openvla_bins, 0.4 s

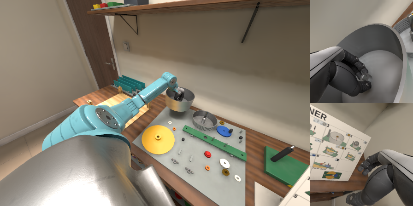R 518 377 -9, 0 79 61, 96 -18 23, 60, tips 15 9 125, 24 84 126, 6 84 125. L 165 -13 741, 0 79 61, -74 41 -54, 14, tips 15 -32 124, 24 -63 126, 6 -60 125. Base. Head 58 38. Camera 577, 0 -79 -61

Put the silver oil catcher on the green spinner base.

128 128 128 128 128 128 159 128 128 128 128 128 128 128 128 128 120 82 75 128 128 128 0 128 127 128 128 128 128 128 129 128 128 128 128 128 128
